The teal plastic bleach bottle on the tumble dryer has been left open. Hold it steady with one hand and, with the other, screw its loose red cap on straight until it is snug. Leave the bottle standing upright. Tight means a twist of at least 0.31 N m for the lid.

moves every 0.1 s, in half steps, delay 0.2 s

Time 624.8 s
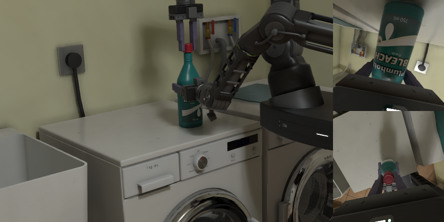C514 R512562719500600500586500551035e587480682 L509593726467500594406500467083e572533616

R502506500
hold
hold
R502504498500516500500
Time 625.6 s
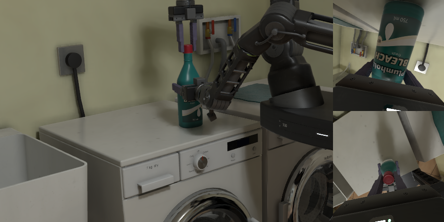C514 R512562719500600500593500538035e586479681 L509593726467500594406500467083e572533616

R504502499500534500500
R502502500500506500500
R502498500500476500500
R500498500500464500500
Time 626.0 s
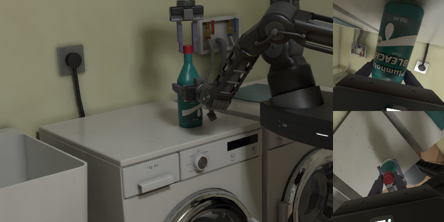C514 R512563719500600500599500513035e586479680 L509593726467500594406500467083e572533616

R500498500500462500500e497500505
R502500500500462500500
R503502497500466502500
R503502497500478502500
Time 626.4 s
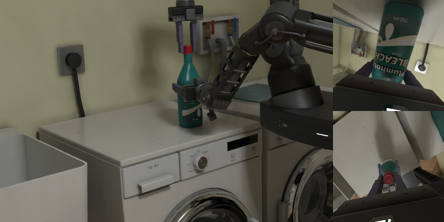C514 R512563719500600499592500539035e586479681 L509593726467500594406500467083e572533616

hold
hold
R502510500500500500506
R502520500
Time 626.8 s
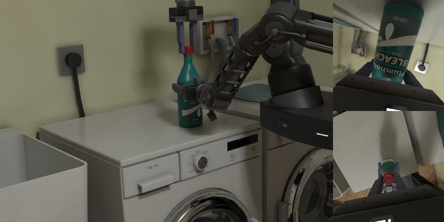C514 R512563719499600500586501551035e587479682 L509593726467500594406500467083e572533616

R502522500
R502516500500506500500
R502508500500528500500
R502504500500556500500
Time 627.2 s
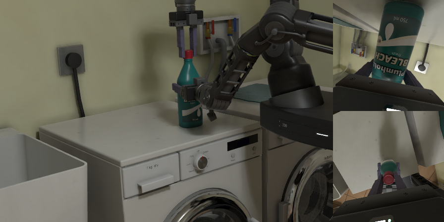C514 R512568719500600500587500550035e586479683 L509593726467500594406500467083e572533616

R502504500500582500500e488498482
R502504500500600500500
R502504500500608502500
R502504500500610502500
